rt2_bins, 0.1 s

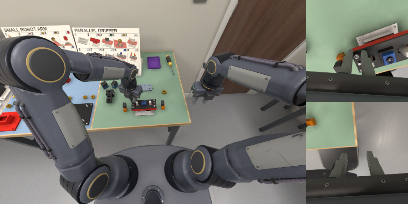R 337 -249 172, 0 0 -100, 0 -100 0, 40. L 430 79 78, 0 0 -100, -43 -90 0, 16. Base. Head -4 58. Camera 41 -6 670, 53 -4 -85, -7 -100 0

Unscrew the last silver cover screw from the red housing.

0 128 128 128 128 128 128 162 127 128 128 128 128 87 218 128 128 128 128 128
